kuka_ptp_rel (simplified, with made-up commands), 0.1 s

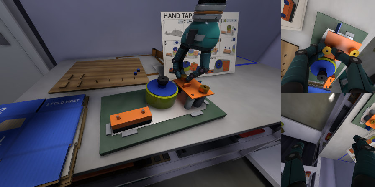R joints 96 86 -66 141 93 -91 8, 344 -251 274, 31 -12 -94, 35 94 0, 126, tips 0 -75 146, 12 74 147, -12 74 147. L joints 92 32 -84 76 -88 79 -56, 505 38 96, 0 1 -100, -47 -88 0, 13, tips 0 15 145, 12 -15 146, -12 -16 146. Torso joints 487. Base. Head 28 40. Camera 184 39 254, 68 36 -64, 47 -88 0

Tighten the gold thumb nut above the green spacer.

L: PTP_REL {A1 -0.14, A2 -0.06, A3 0.23, A4 -0.22, A5 0.16, A6 0.32, A7 -12.34}
L: GRIP(0.2)
